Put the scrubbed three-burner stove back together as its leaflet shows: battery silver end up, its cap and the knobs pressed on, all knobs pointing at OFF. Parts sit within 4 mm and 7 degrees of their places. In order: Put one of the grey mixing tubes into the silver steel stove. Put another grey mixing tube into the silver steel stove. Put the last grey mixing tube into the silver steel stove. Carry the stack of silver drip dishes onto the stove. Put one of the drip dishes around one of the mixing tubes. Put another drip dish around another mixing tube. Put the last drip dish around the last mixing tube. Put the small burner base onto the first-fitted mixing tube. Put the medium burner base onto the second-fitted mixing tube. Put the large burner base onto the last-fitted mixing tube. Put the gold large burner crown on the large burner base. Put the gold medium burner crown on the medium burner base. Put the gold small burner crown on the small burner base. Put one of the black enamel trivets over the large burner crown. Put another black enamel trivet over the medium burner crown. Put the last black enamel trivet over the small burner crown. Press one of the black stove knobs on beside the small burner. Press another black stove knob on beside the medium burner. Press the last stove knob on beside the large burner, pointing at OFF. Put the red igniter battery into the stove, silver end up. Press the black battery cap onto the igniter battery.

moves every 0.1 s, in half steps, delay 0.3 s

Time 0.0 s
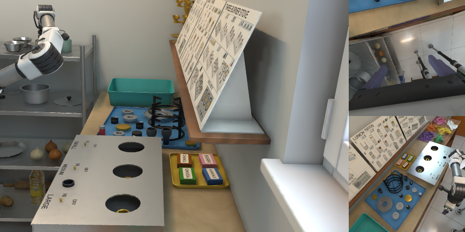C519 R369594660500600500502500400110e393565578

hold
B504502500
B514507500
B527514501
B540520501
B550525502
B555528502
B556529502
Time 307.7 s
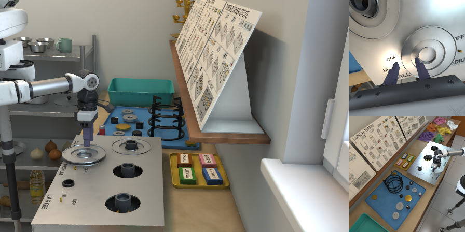C519 R429642571500600500495500400042e354587521

hold
R502500500500500500460
R500500500500500500460
R500500500500500500460
R500500500500500500460
hold
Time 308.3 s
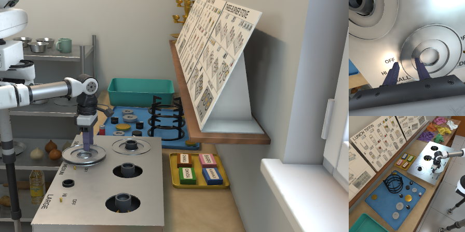C519 R429644571501600500495500400042e354588520

hold
R500486500
R502460500
R514436493500502500500
R533426483500508500500
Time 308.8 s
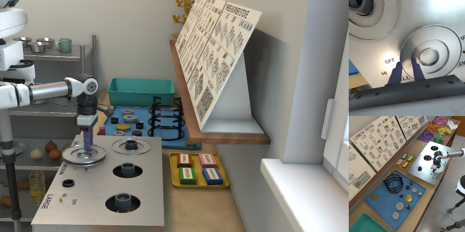C519 R429644571500600500495500400026e354588520

R558442471500512500500
R579470461500514500500
R591492456500514500500
R596498453500516500500
R594500452498516500500
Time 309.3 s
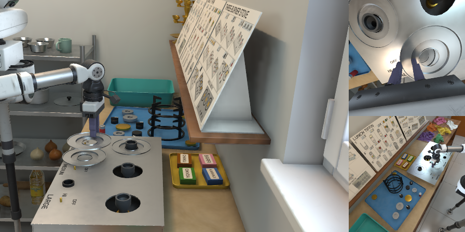C519 R437630567500600500489500401026e358582522

R594500452499516498500
R591506454499514498500
R586520457500514498500
R568534467498510500500
R540548479498506500500
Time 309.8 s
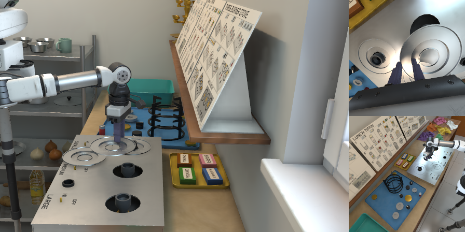C519 R461630555500600501475501403026e375581524

R516542492
R505524497
R500506500
hold
hold
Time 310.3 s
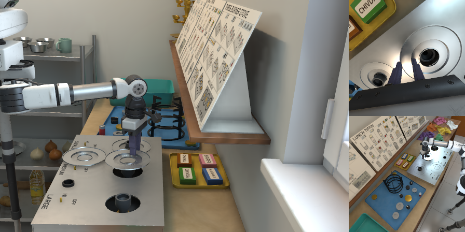C519 R473639549500600500469500405026e385586527

R499520498
R499542498498500500500
R499544498
R500530498
R500520500
R500518500
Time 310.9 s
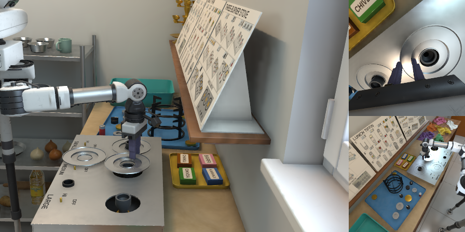C519 R472643549500600500470500405026e385588526

R500512500
hold
hold
R500506500500500502516
hold
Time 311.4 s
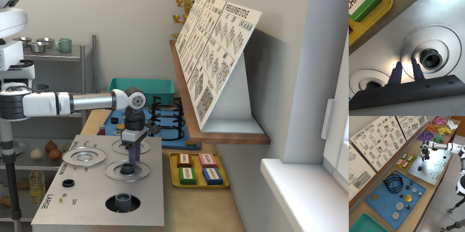C519 R472648549501600499470500405026e385591526

hold
hold
hold
hold
R501490504
R501466506
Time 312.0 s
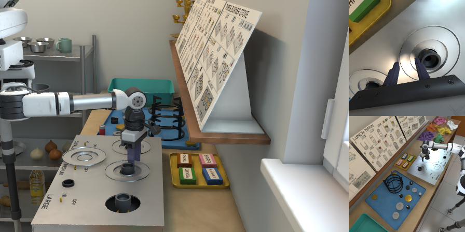C519 R472648548500600499469499405042e385591526

R495434505
R484412508
R463420518e471450501
R439448533
R418476542
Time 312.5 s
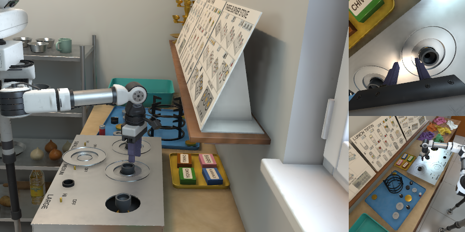C519 R472642550500600499470499405042e385587526

R408492548
R406500549
R406502549
R408508548
R413514545
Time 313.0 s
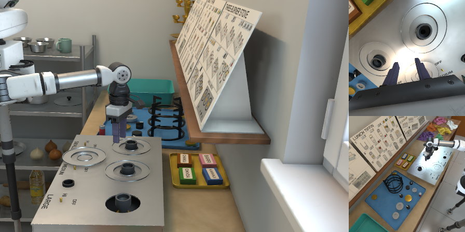C519 R456630557501600499470499405042e373579525

R430528537
R458542523
R483540510
R495522503
hold
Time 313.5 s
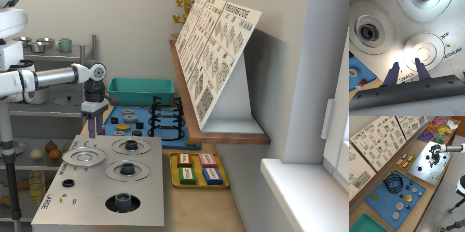C519 R435632569501600499470499405042e357580522

hold
hold
R503522497502502500500
R506544493
R505550495
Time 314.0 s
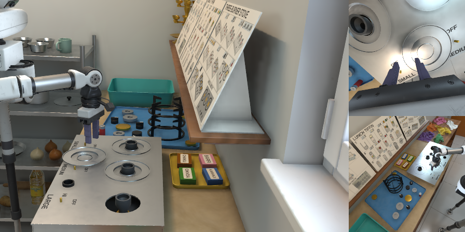C519 R432637570500600500469500405042e356582522

R502538499
R500522500
hold
hold
hold
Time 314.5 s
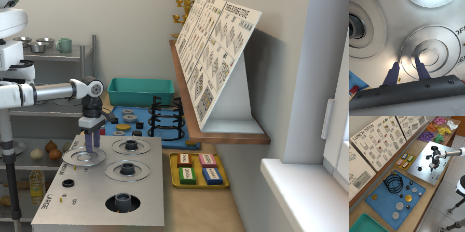C519 R433646570500600500469500405042e357586521

R500500500500500500460
R500500500500500500460
R500500500500500500460
R500500500500500500465
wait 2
R502482499
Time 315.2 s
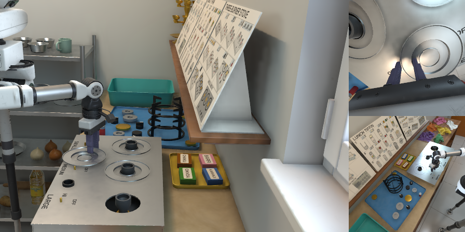C519 R433647570500600500469500405030e357587521

R503452495
R516430477500504500500
R533430448500512502500
R551448424500518502500e515472508
R561474408500520500500
R565492400500520500500
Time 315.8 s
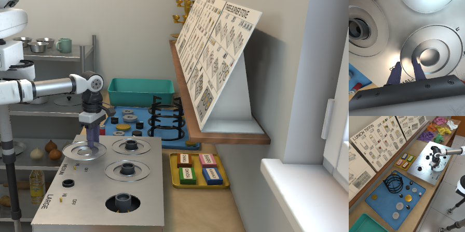C519 R434639568500600500468501405030e356584521

R567500399498522500500
R567500399498522500500
R567500399499522498500
R567500399499522498500
R567500399498522500500
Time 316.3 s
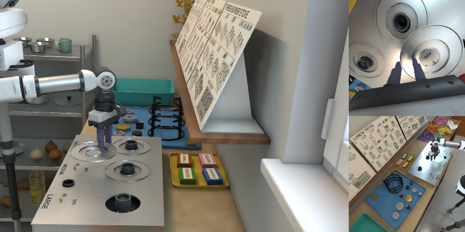C519 R449632545499600501452501412030e362581522

R567500399500522500500
R567502399498522500500
R567506399498522500500
R569512401498520500500
R557524417498514500500
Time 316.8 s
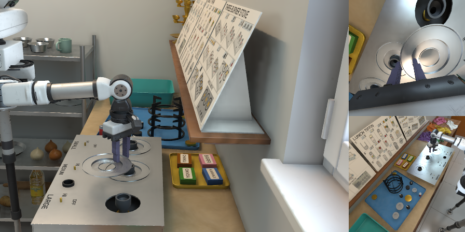C519 R466632520499600502436501423030e377583525

R538540443498508500500
R520540468
R510526486498502500500
hold
hold
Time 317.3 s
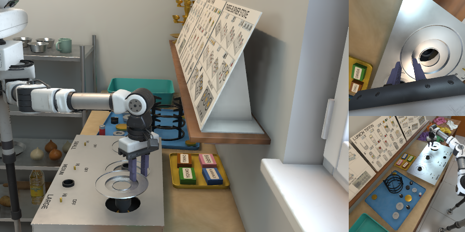C519 R480636498499600502426501433030e398588532

hold
R498520500498500500500
R498540500496500499500
R496544499496500499500
R498530500
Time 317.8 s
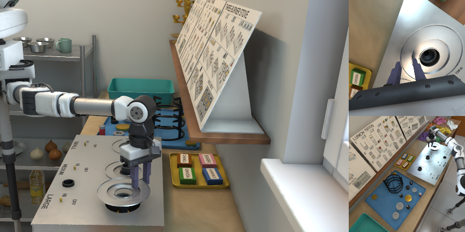C519 R481639496500600501425500433030e399589533

R500520500
R500518500
R500512500
hold
hold
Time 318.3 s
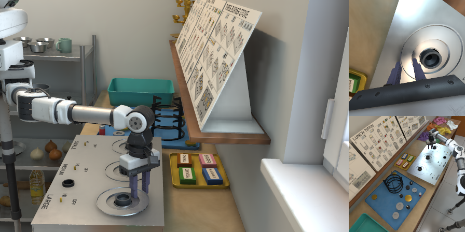C519 R481648496501600499425500433030e397593531

R500506500500500502516
hold
hold
hold
hold
hold
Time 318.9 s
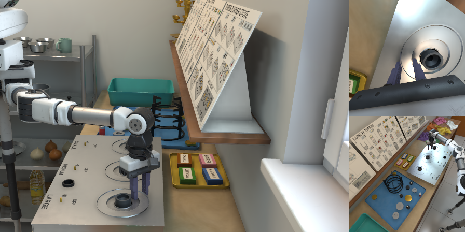C519 R481648496501600499425500433030e397593531

R501490504
R500460508
R493432527498498500500
R484424558500494500500
R477442587500488500500
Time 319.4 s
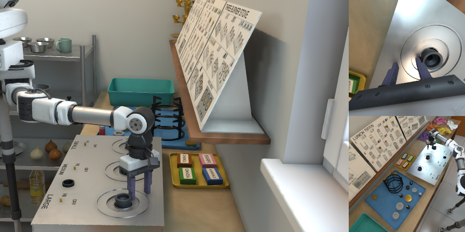C519 R481647497500600499426499433046e397593531

R475468603500486502500
R473488613500484502500
R473496615502482500500
R472500617502480500500
R472502617502480500500
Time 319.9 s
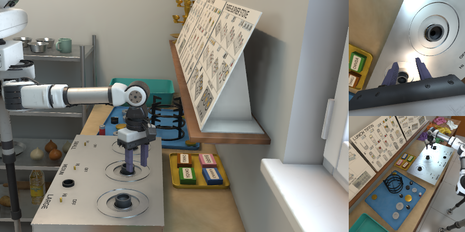C519 R477634515500600498431499428046e388585528

R474502617502480500500
R473500615502482500500
R473500615501482502500
R472502617501482502500
R474502617500480500500
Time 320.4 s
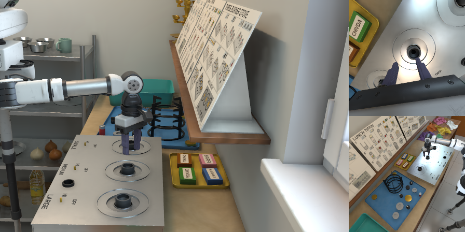C519 R470633544501600498444499417046e381582526

R475500615500480500500
R473500615502480500500
R475500615502482500500e535486519
R475502615502482500500
R473500615502482500500
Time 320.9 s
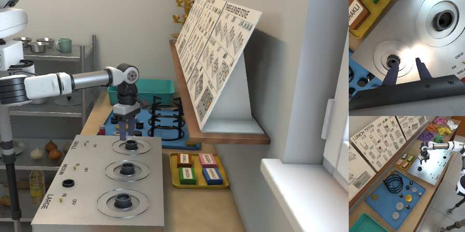C519 R463633574500600498459499409046e384580528

R473502615502480500500
R473500613500480500500
R473500615500480502500
R473500615501482502500
R475506613502482500500
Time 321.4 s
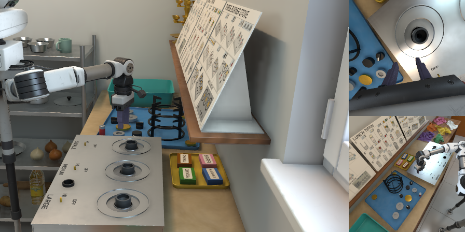C519 R456634603501600499474499403046e395577534

R475516611502482500500
R478538602502484500500
R480564582500488500500
R487580556
R493576529502496500500
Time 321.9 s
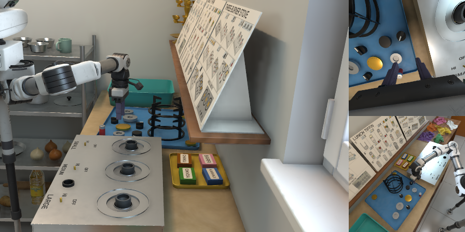C519 R450636632500600499490499400046e412575547

R499554512
R500526502
R500506500
hold
hold
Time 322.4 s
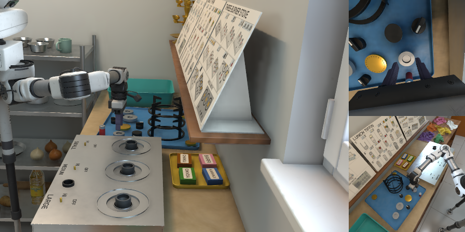C519 R447652642500600500495500400046e423582556

hold
R500500500500500500520
hold
hold
hold
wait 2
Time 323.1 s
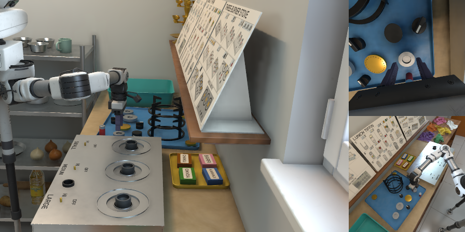C519 R447652642500600500495500400057e423582556

R500504500
R500522500
R500542502
R500546502
R500536500499500498500
R500520500
hold
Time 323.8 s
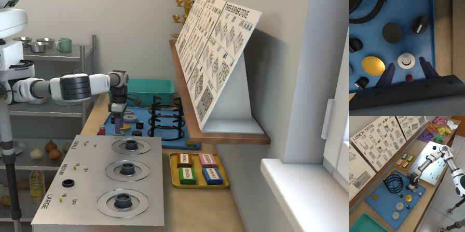C519 R447657642500600500495500400066e424584556

hold
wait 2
R500500498500502500460
R500500500500500500460
R500500500500500500460
hold
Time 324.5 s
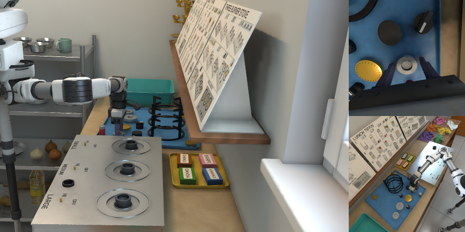C519 R447662642501600499495499400066e424586556

hold
R500500500500500500460
R500494500500500500490
R500468500500500500490
R500436498500500500490
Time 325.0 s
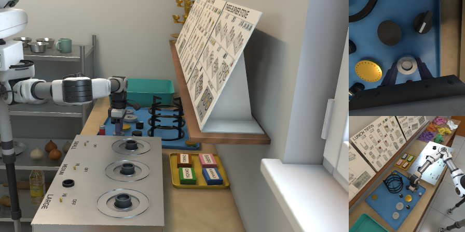C519 R447662642501600499495499400048e424586556

R502408492
R505394481
R512402458
R522422433
R530456408
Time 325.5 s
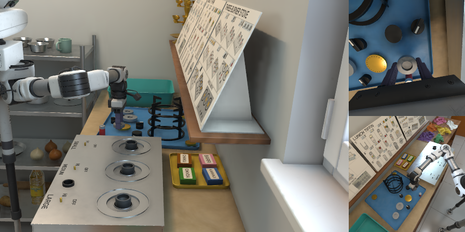C519 R448648641501600499495499400048e422581556

R535480395e441500445
R539494390498500500500
R539496388
R537496388
R537496388
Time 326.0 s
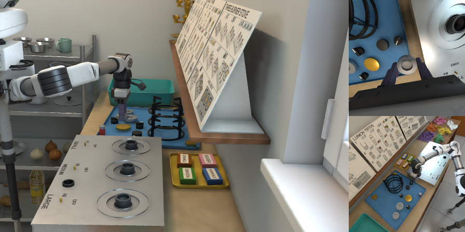C519 R454634621500600500495500400048e410576544

R539498390498500500500
R535504395
R527522422
R516536450
R507530479
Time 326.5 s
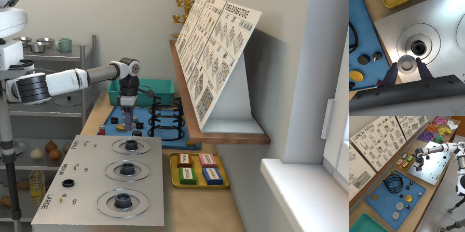C519 R464633592501600499495499400048e397580534

R503512495
hold
hold
R500508502
R497518503
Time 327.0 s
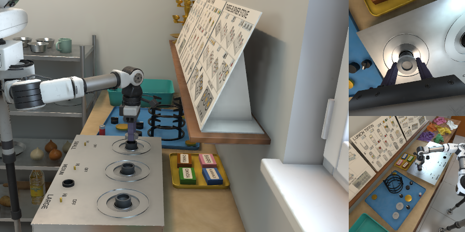C519 R467638583501600498495498400048e393584531

R497520503502500500500
R500516502
R500514500
R500512500
R500508500
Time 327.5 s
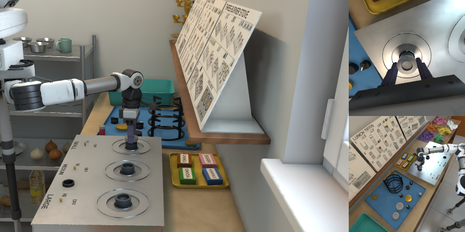C519 R467642584501600499495499400048e394585531

hold
hold
R500502500500500500528
hold
hold
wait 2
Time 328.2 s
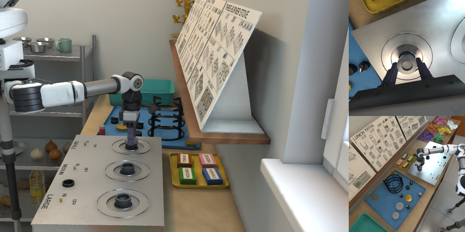C519 R467643584501600499495499400048e394586530

hold
R500484500
R500454502
R498430518
R494420544500502500500
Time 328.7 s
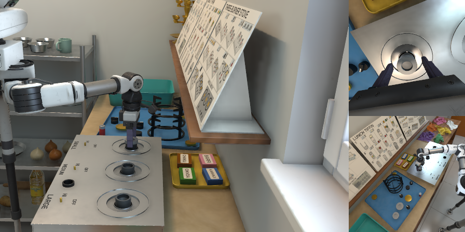C519 R467644584501600499495499400076e394586530

R491432574
R487456596500504500500
R484480609500506500500
R483494613500506500500
R485500614500506500500e553474552
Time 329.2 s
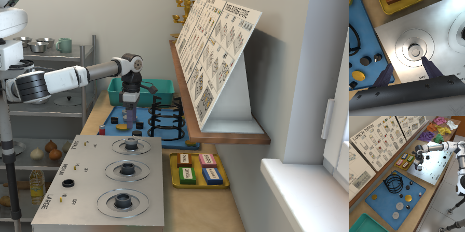C519 R465627594501600499494499400076e396578534

R483502613500506500500
R483500613502506500500
R484500611502506500500e565504565
R486500612502506500500e570522568
R485500614500506500500
